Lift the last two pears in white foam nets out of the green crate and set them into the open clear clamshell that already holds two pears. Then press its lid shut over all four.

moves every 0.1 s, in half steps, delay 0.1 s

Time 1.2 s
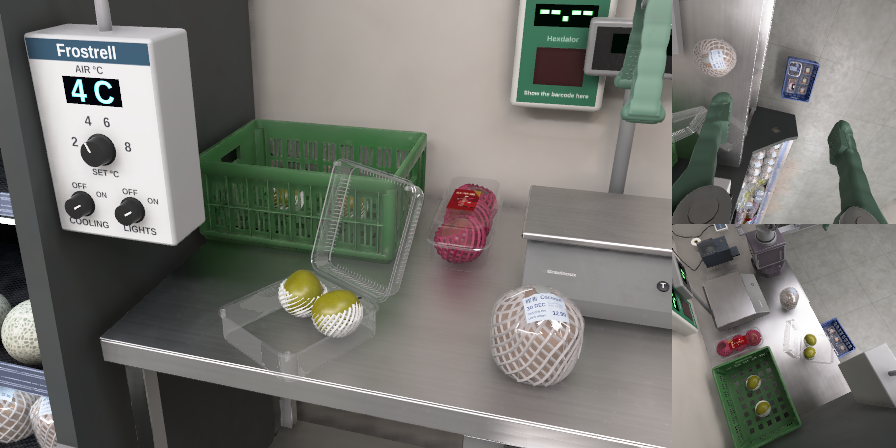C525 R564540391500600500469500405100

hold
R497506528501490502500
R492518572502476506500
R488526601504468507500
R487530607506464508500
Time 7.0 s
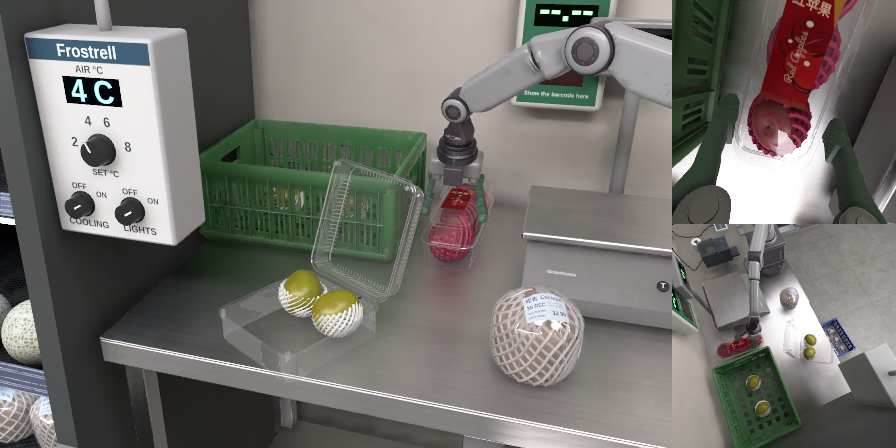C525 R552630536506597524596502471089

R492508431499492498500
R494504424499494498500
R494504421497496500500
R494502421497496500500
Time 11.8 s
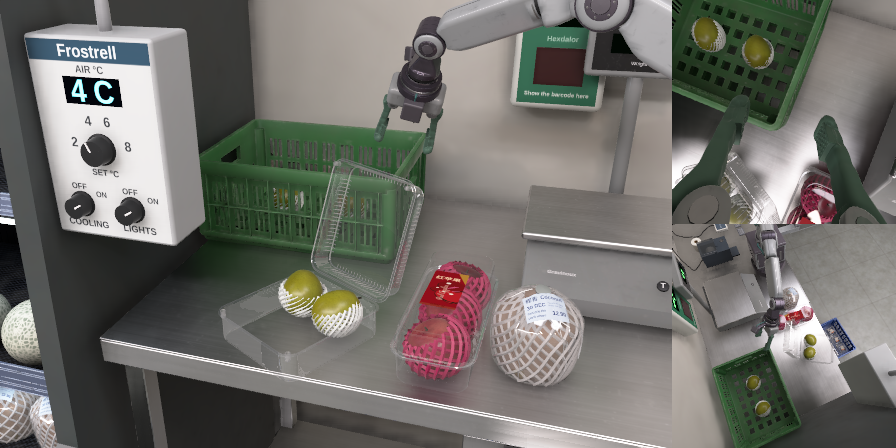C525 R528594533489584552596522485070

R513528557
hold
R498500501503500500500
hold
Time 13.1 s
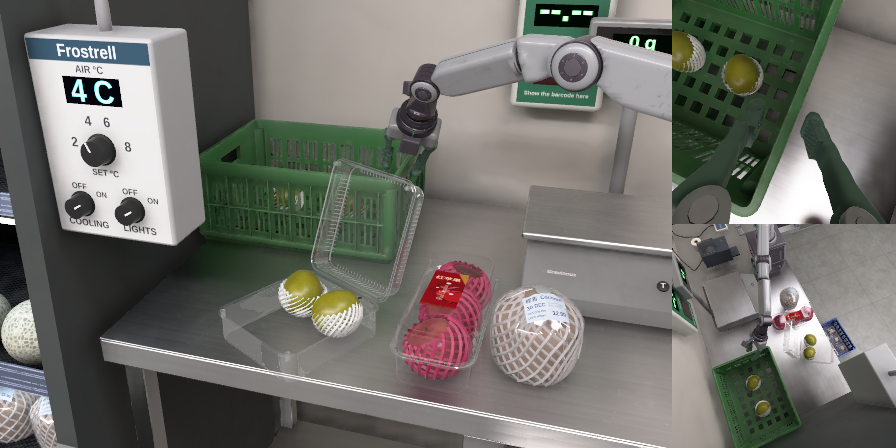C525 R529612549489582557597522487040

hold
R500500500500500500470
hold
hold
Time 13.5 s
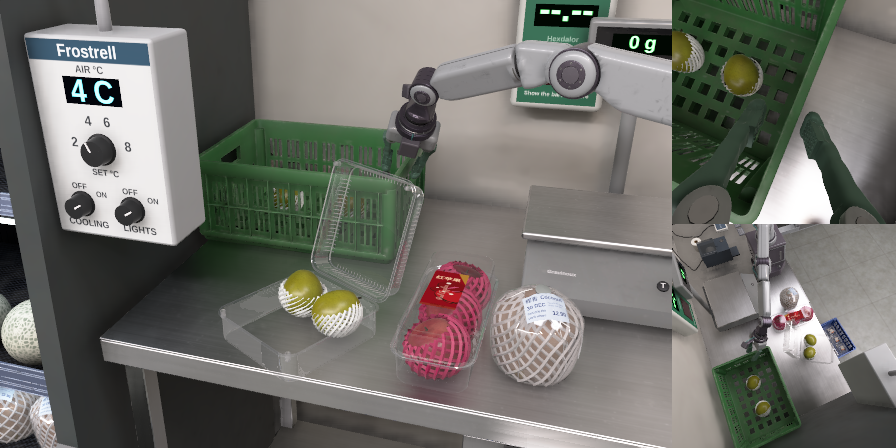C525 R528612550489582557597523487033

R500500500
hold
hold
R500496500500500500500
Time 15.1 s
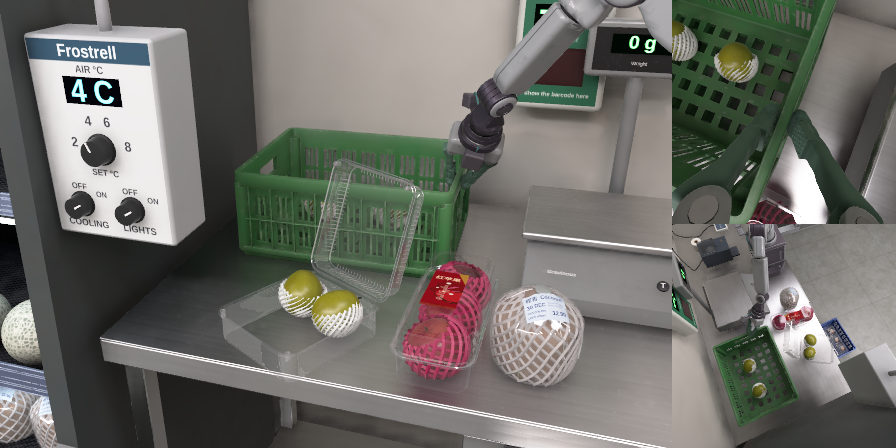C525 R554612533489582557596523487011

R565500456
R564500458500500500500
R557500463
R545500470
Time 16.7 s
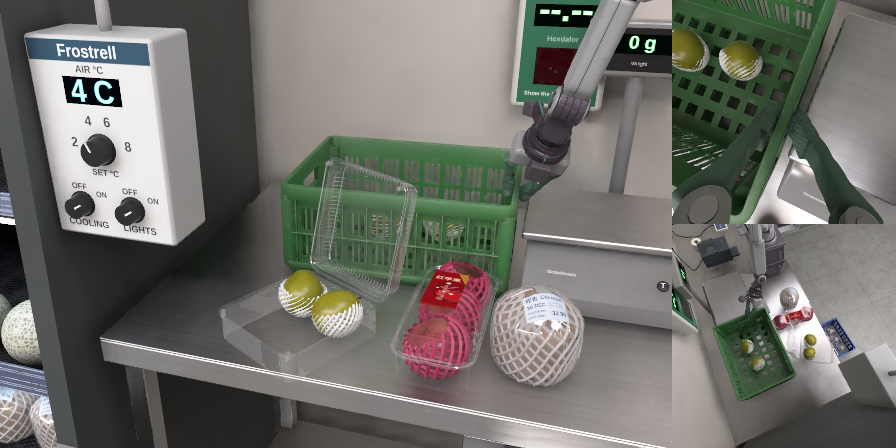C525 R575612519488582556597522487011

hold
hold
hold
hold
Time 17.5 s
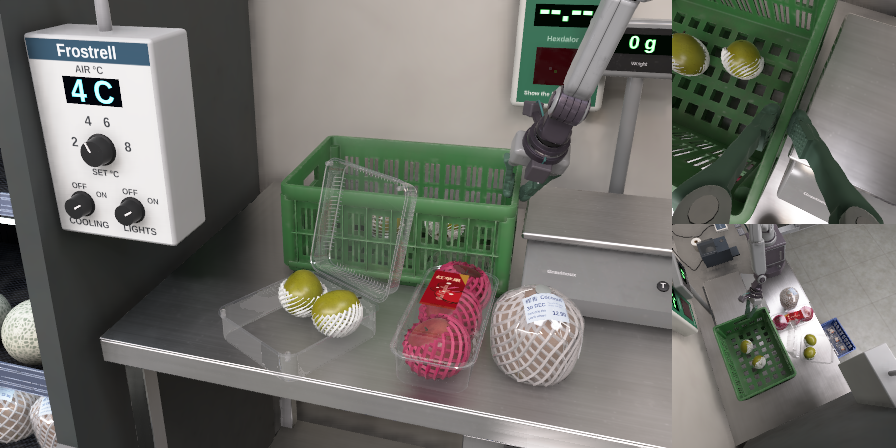C525 R575612519488582556597522487011

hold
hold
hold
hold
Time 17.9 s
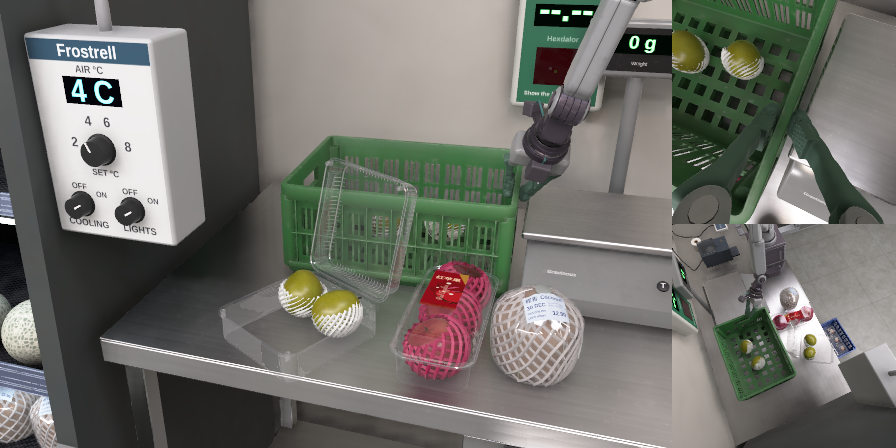C525 R575612519488582556597522487011

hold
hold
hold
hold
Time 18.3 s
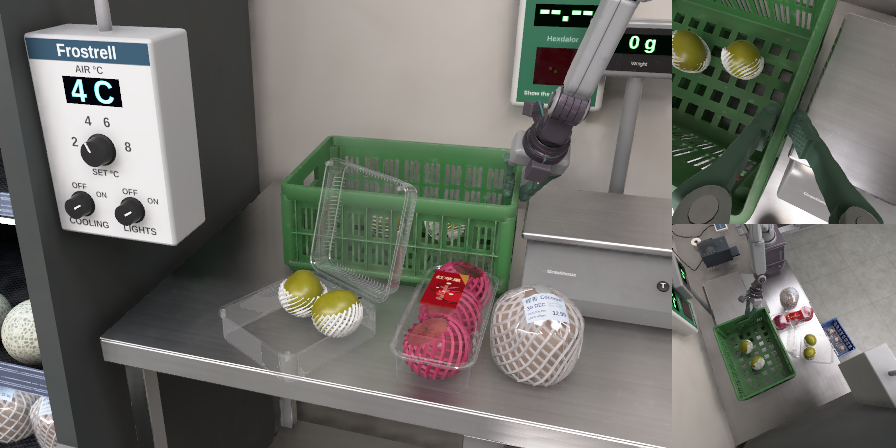C525 R575612519488582556597522487011

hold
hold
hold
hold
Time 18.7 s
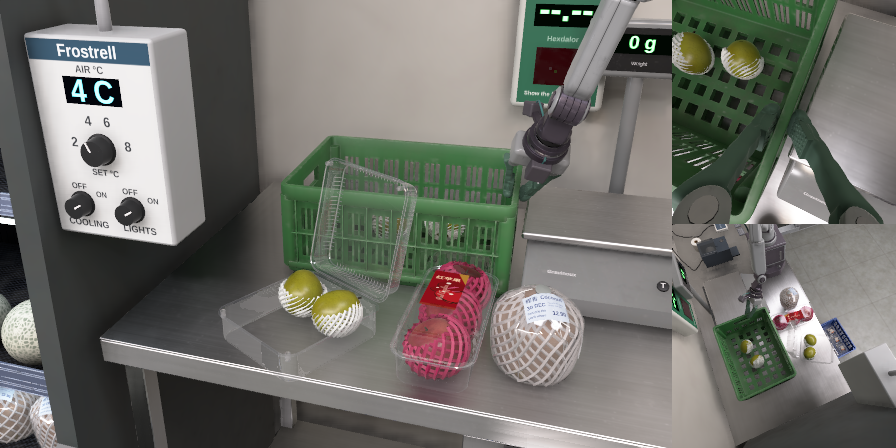C525 R575612519488582556597522487011

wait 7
R500502500500500500527
hold
hold
R500500500
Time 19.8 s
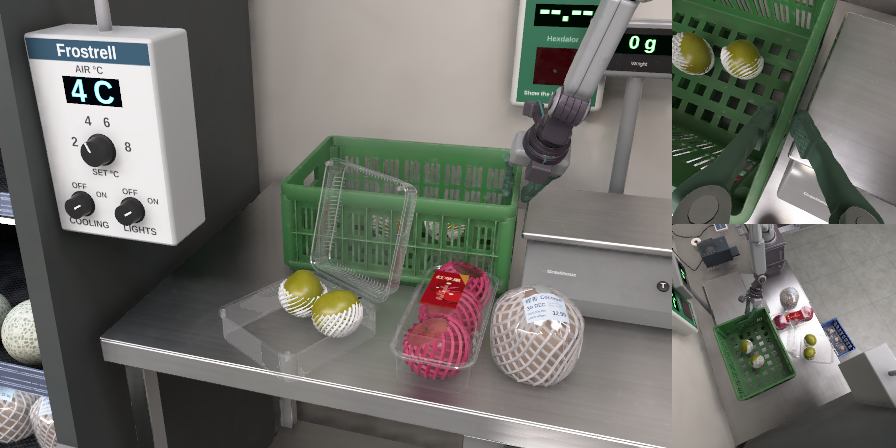C525 R575612519488582556597522487024

R500494497500500500526
R503468485
R502440475500498500534
R488436486503494497500
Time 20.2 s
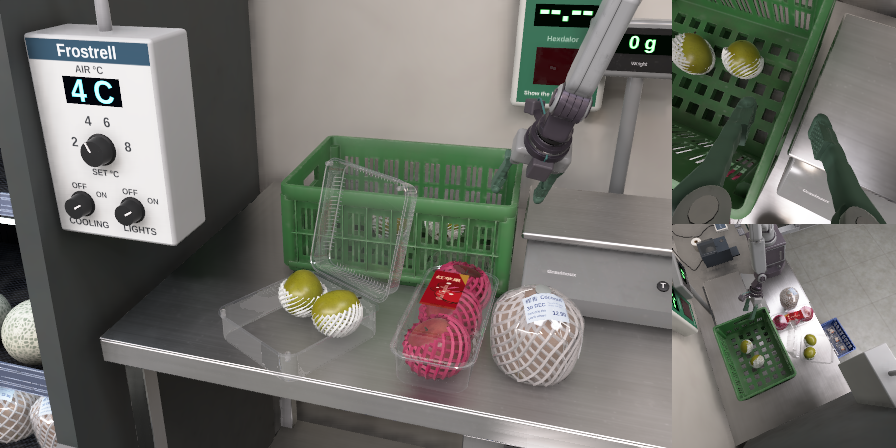C525 R576610518488582556597522487064

R470446507505490493509
R446468535507482489500
R428486555508474485503
R419498562510470484500
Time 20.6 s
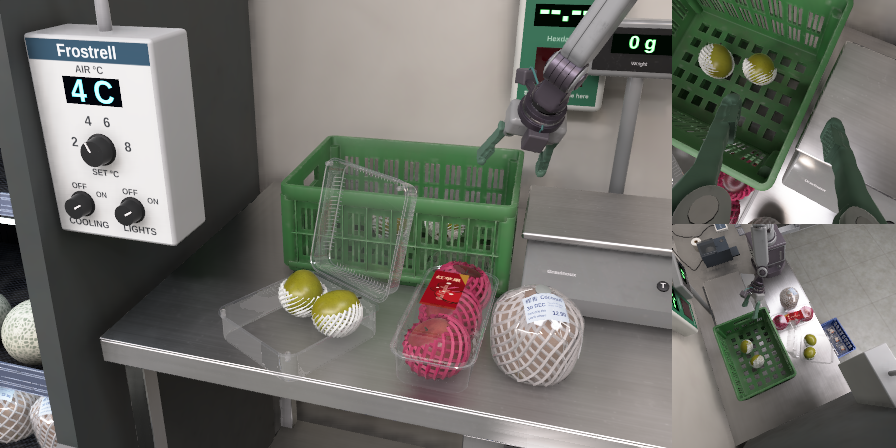C525 R569598519487580558598519496084

R416502562511470485504
R415508558510468487500
R415516555510466487503
R416524552510466487500
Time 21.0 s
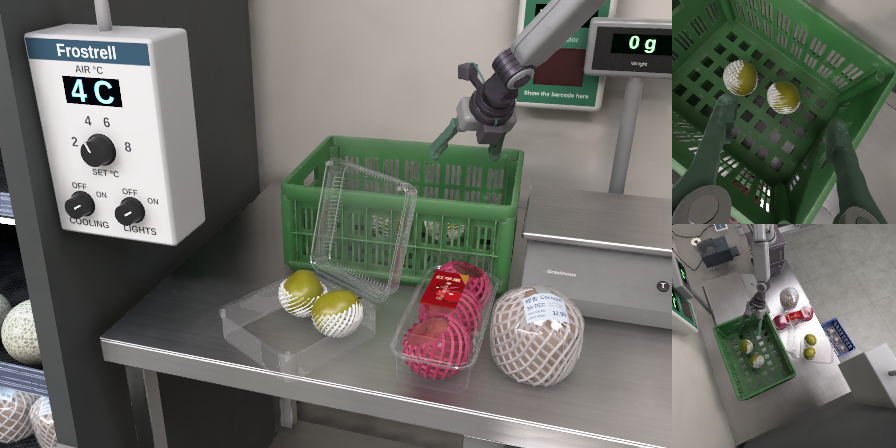C525 R551599531483578560598507518091

R419532549513466487503
R425540544514466488500
R430546540514468488503
R434550537514468488500
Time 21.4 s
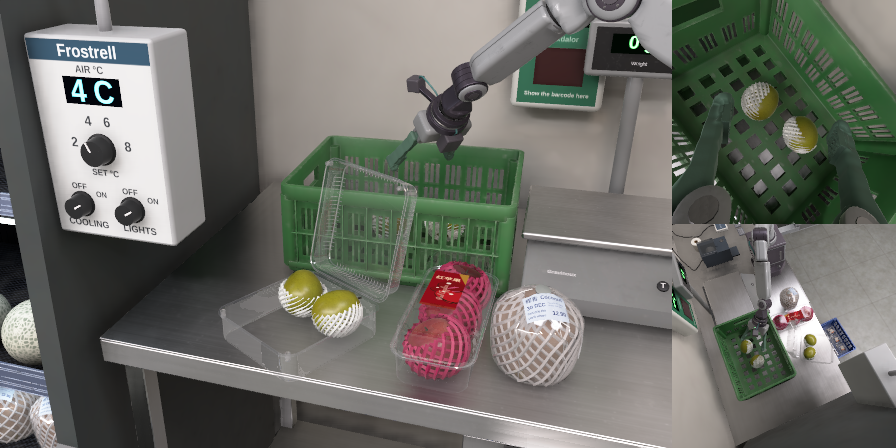C525 R534605541475575561591496542097

R443548529514470488500
R466532518509480492500
R487512506
hold
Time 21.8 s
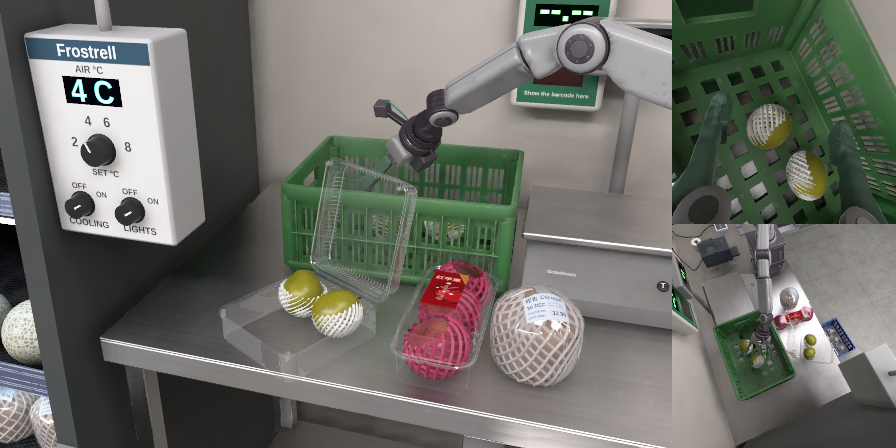C525 R522614547469572562580485558100

hold
R503532497
R503564495
R503574495
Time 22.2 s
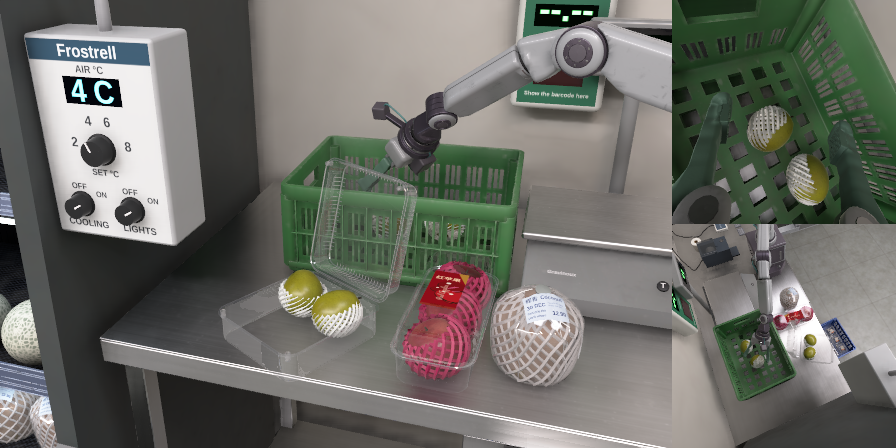C525 R522617547468572562580485559100

R503566497
R503558503
R501550507
R499542511
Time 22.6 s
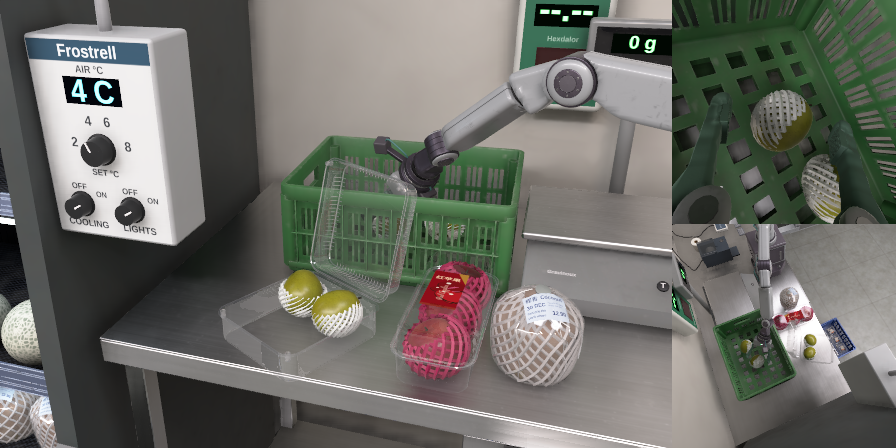C525 R523632546468572562580485559100

R499536511
R501522507
hold
hold
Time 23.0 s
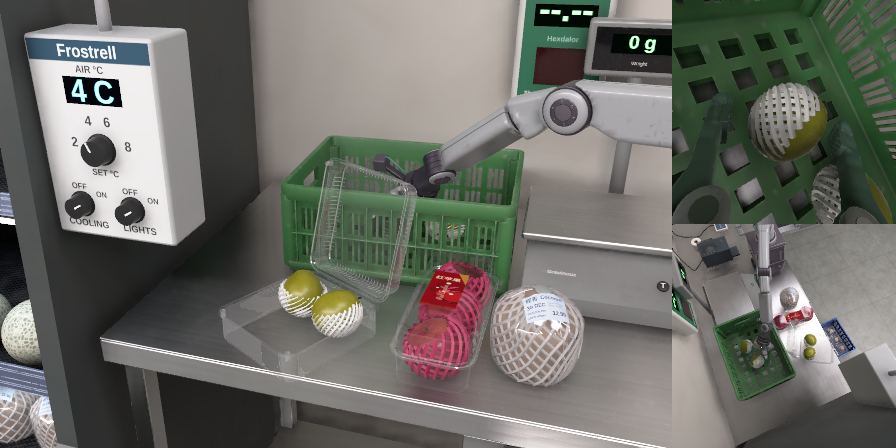C525 R523639548468572562580485559100

R500500500500500500481
hold
hold
hold
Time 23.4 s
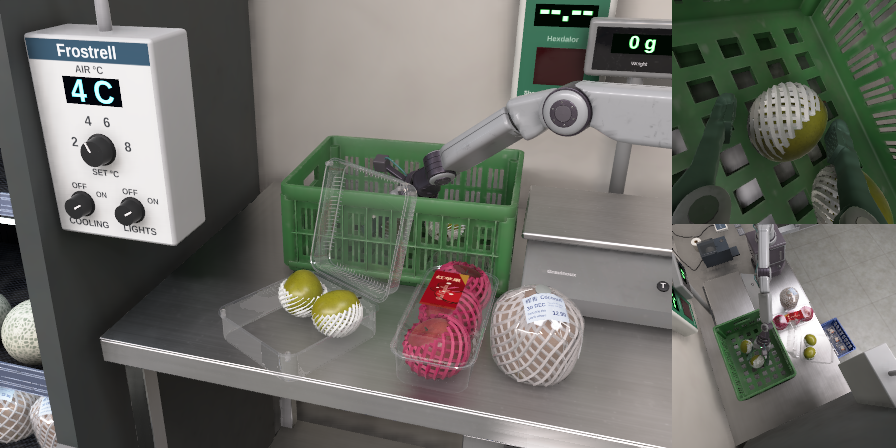C525 R523639548468572562580485559085

hold
hold
R500500500500500500496
hold
hold
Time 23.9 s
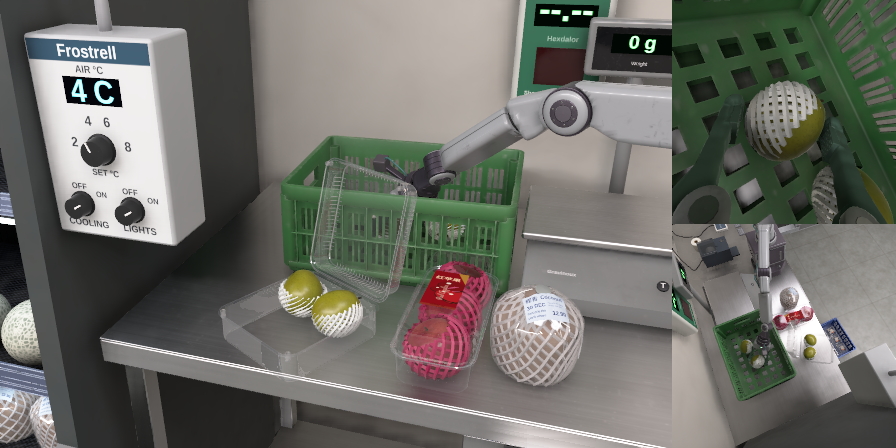C525 R523639548468572562580485559080

R500500500500500500497
hold
hold
R500500500498500501495
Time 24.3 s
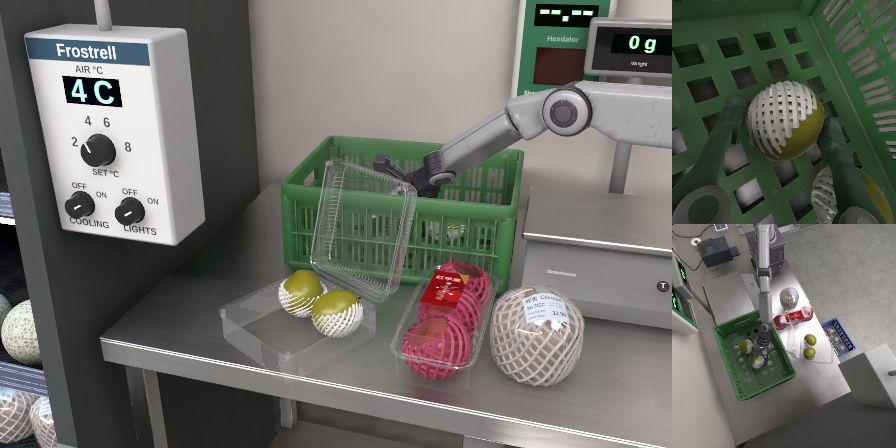C525 R523639548468572562580485559077

hold
hold
hold
hold
hold
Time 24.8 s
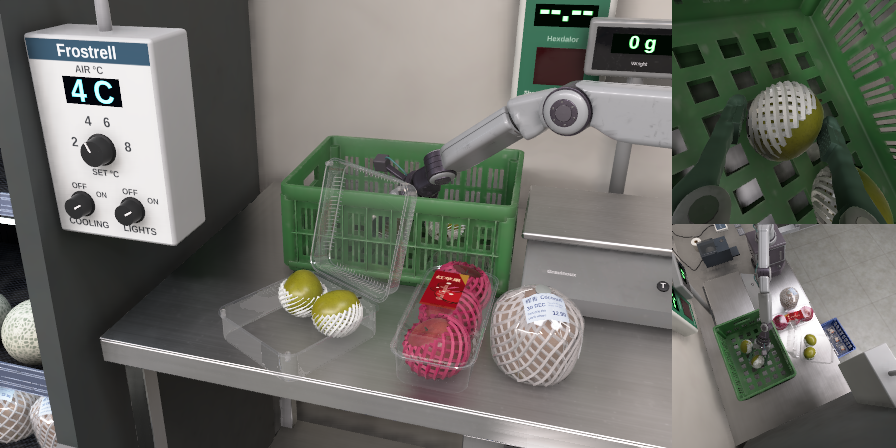C525 R523639548468572562580485559075

R501482494
R499462490
R500452487
R501458486
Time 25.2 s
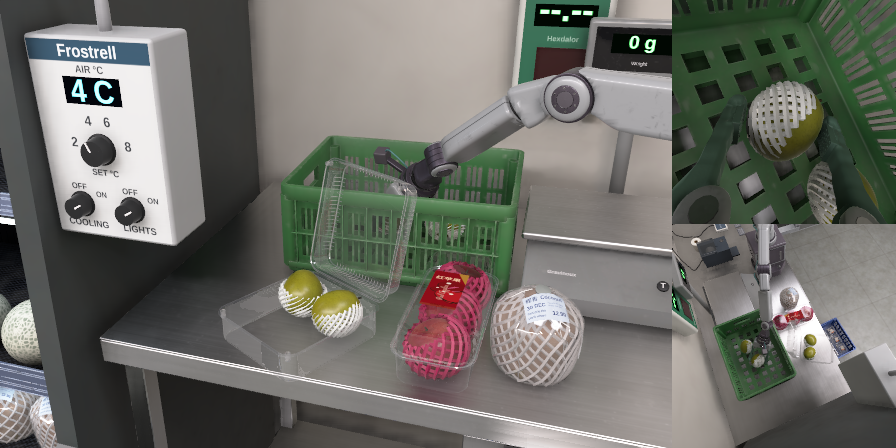C525 R523634547468572561580485559075

R501474492
R500490497
hold
hold
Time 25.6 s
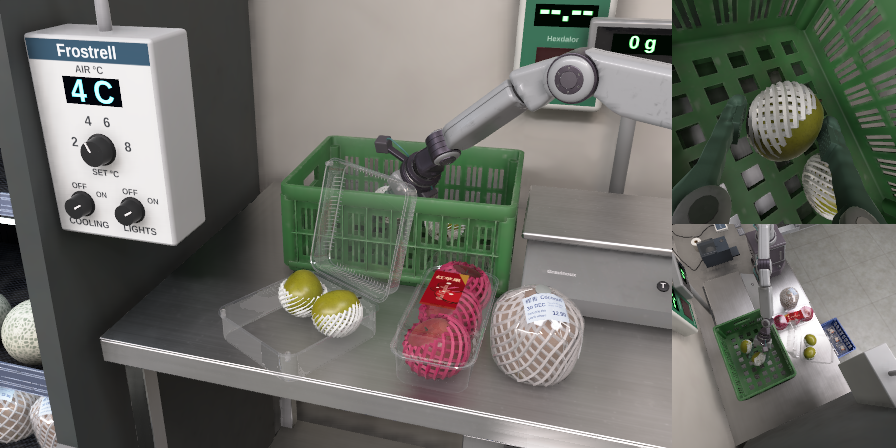C525 R523630546468572561580485559075

R500454500
R499406498
R498386494502498499500
R497392487503496497500
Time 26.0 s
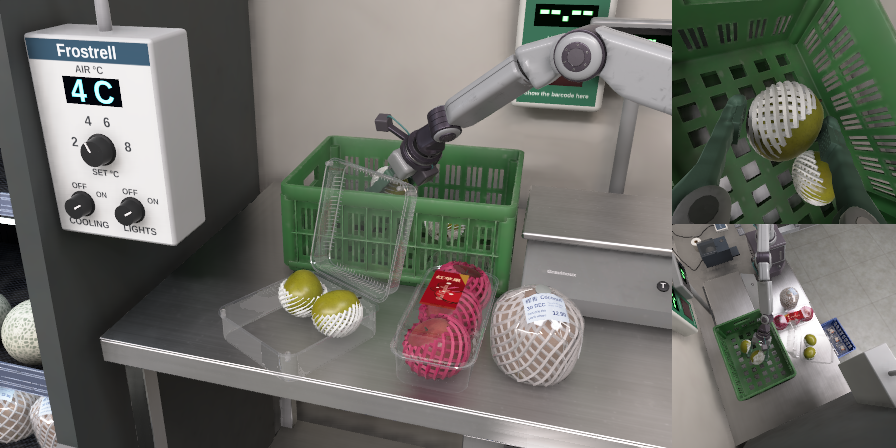C525 R523617545468572561580485559075

R495394478503494497500
R494394468505492496500
R496398461506490498500
R500402453506490498500
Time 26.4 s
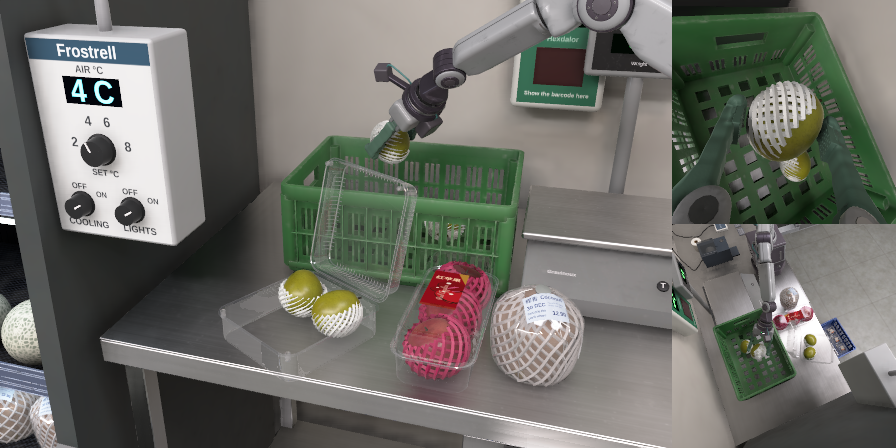C525 R522594540466571562576482562075

R503404448506490495500
R505406444506488495500
R499416433508482494500
R491430424512478493500
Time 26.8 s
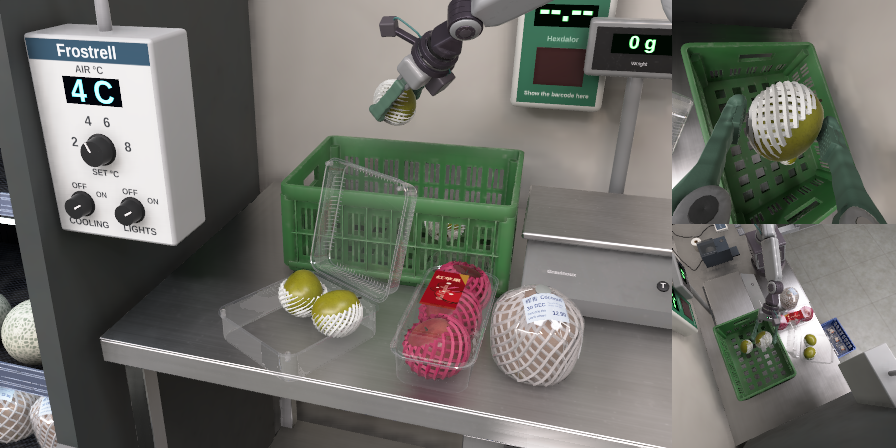C525 R523573528462569562569477568075

R472456419515474490500
R453482419518470490500
R441504419516468492500
R438514419516466492500
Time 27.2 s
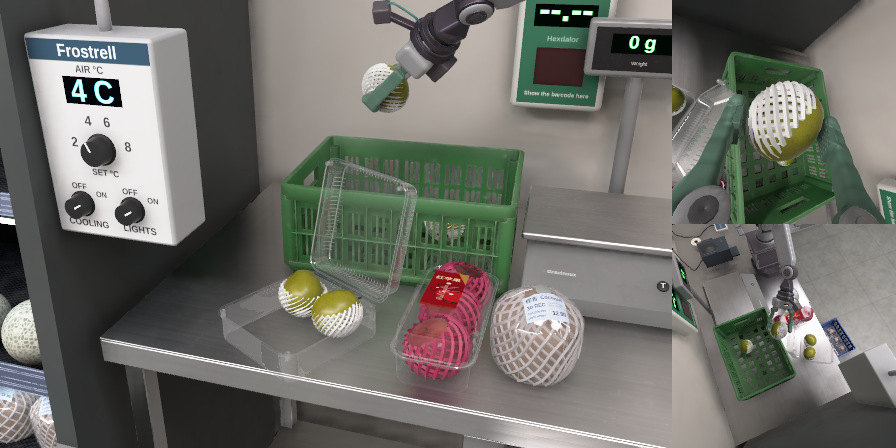C525 R516566511454564561552464577075

R440522415516466492500
R440524412515466493500
R440530415513466494500
R436540420512468495500
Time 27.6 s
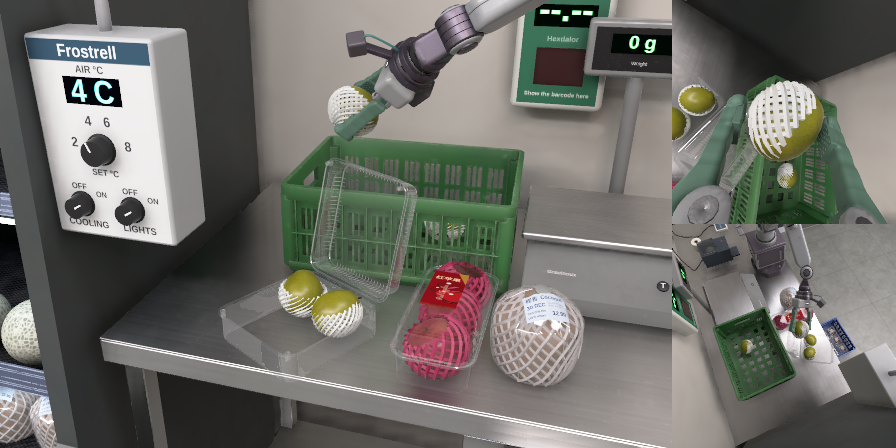C525 R503570492443560556529452583075

R434554433510472497500
R431564445509476498500
R434576461506482498500
R439584473506486498500
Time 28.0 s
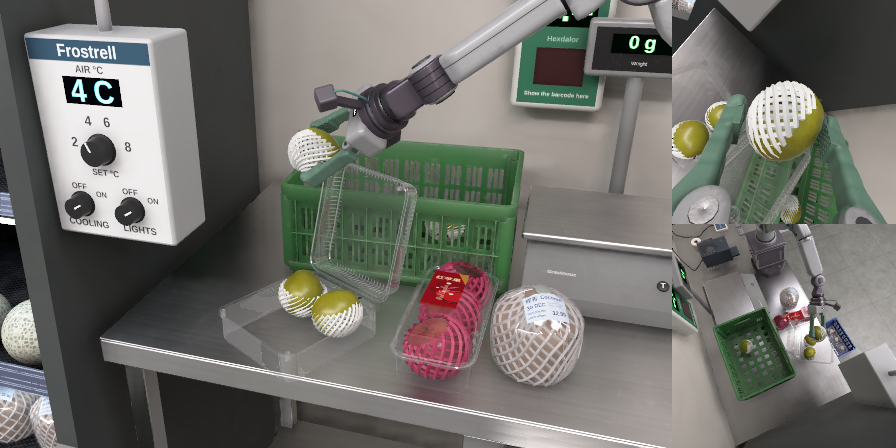C525 R489583478434558548512445583075

R444590476504488499500
R450592477504490499500
R457596476504490499500
R464598475504488499500
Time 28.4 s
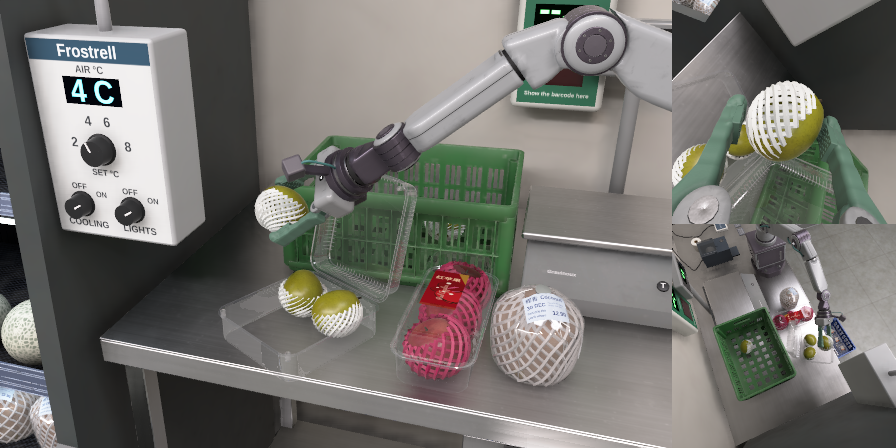C525 R478603472431557544504442581075

R473600473503488500500
R478594474503490500500
R489558483
R496520495501498502500
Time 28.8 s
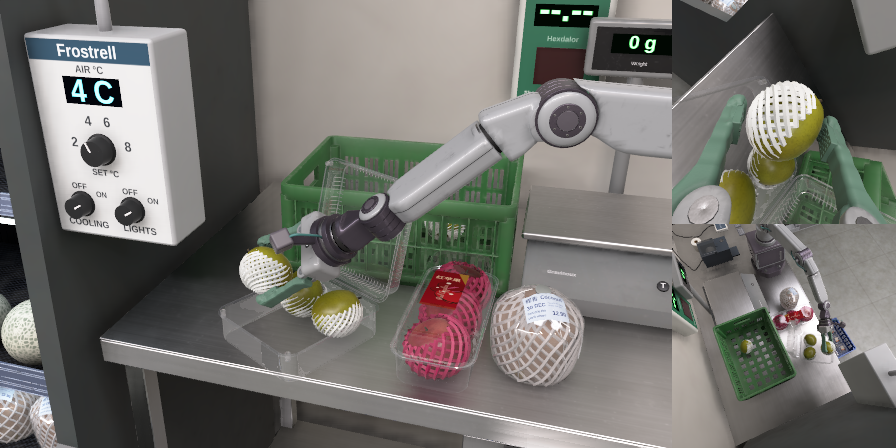C525 R472624466428557540497440580075

hold
hold
R495522504
R488546505
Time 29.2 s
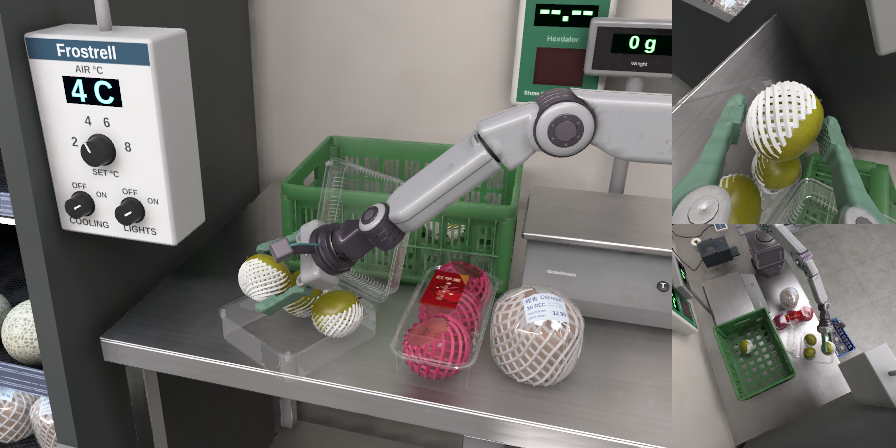C525 R472624466427556540497439579075

R487554506
R490550503
R494542502
R497532500500500500511
